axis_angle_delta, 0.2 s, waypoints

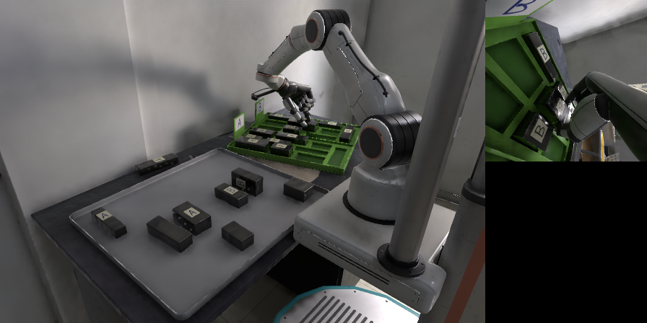R 582 -437 50, -55 -19 -81, 32 -95 1, 32, tips 21 29 176, 22 100 178, 9 64 89, -14 61 79, -31 59 72. Camera -193 732 573, 62 -63 -46, -71 -70 0

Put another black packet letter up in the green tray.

position: 0.0 0.0 0.0; rotation: 0.20 -0.69 0.70 0.2; gripper: 1.8; thumb: 0.0 -0.1 0.0; index: 0.1 0.0 0.0; middle: 0.0 0.0 0.0; ring: 0.0 0.0 0.0; little: 0.1 -0.1 0.0
